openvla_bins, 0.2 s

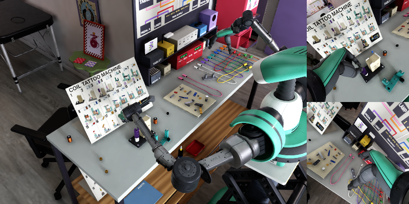R 364 -286 1500, 0 77 64, -85 -34 41, 96, tips 15 -12 123, 21 106 124, 4 106 125, -13 107 122, -28 104 102. L -84 95 1299, 24 63 74, 55 54 -64, 0, tips 16 -37 124, 16 -55 126, 6 -45 63, -10 -43 56, -22 -42 51. Base. Camera 1950, 0 -76 -65

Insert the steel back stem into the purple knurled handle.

128 128 128 128 128 128 255 128 128 128 128 128 128 128 128 128 128 128 128 128 128 128 128 129 129 128 128 128 0 128 128 128 128 128 128 128 128 128 128 128 128 128 128 128 128 128 128
